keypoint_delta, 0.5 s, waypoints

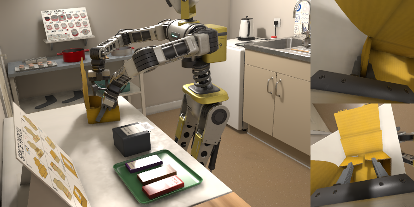R -321 505 1600, -2 100 -1, 98 2 21, 55. L -303 560 1377, -53 84 -9, -17 0 99, 10. Base. Camera 1434, -2 34 94, 100 6 0

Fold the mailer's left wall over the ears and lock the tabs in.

R498513500500501502509498504 L499522501498499515502499487 B500500500
